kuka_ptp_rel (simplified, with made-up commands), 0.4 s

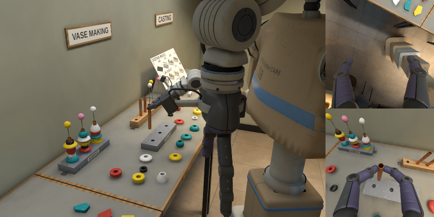R joints -10 12 11 127 -7 -64 110, 439 -399 185, 79 -21 -57, -25 -97 0, 8, tips 0 -10 145, 0 14 146. L joints -16 147 18 119 -51 41 -118, 323 368 371, 0 0 -100, 0 -100 0, 126, tips 0 75 146, 0 -74 147. Torso joints 613. Base. Camera 418 744 640, -3 -93 -38, -100 3 -1

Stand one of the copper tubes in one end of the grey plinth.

R: PTP_REL {A1 -2.38, A2 -1.29, A3 -5.19, A4 -1.61, A5 9.90, A6 3.76, A7 -7.54}
R: GRIP(0.0)
L: PTP_REL {A1 -0.01, A2 0.05, A3 0.01, A4 -0.09, A5 -0.01, A6 0.08, A7 -0.04}
